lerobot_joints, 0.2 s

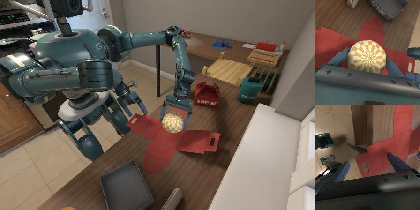R joints 104 -15 -117 121 -117 78 48, 278 71 30, 49 4 -87, 87 8 49, 110. L joints 98 38 -110 95 -62 45 -41, 496 58 89, 5 -57 -82, -100 -9 1, 99. Torso joints 398. Base. Camera 679 -354 583, -41 64 -65, 85 53 -2
{"right_j1.pos": 103.9, "right_j2.pos": -15.0, "right_j3.pos": -116.7, "right_j4.pos": 121.4, "right_j5.pos": -116.8, "right_j6.pos": 77.9, "right_j7.pos": 48.2, "right_grip.pos": 100, "left_j1.pos": 97.6, "left_j2.pos": 37.6, "left_j3.pos": -110.0, "left_j4.pos": 94.9, "left_j5.pos": -61.9, "left_j6.pos": 45.4, "left_j7.pos": -41.1, "left_grip.pos": 90, "t1.pos": 397.5, "forward.pos": 0.0, "left.pos": 0.0, "turn_left.pos": 0.0}

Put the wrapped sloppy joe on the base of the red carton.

{"right_j1.pos": 104.0, "right_j2.pos": -15.0, "right_j3.pos": -116.7, "right_j4.pos": 121.4, "right_j5.pos": -116.8, "right_j6.pos": 77.9, "right_j7.pos": 48.2, "right_grip.pos": 100, "left_j1.pos": 94.7, "left_j2.pos": 36.8, "left_j3.pos": -111.1, "left_j4.pos": 95.4, "left_j5.pos": -64.0, "left_j6.pos": 42.6, "left_j7.pos": -41.6, "left_grip.pos": 89, "t1.pos": 397.6, "forward.pos": -0.1, "left.pos": 0.0, "turn_left.pos": 0.0}
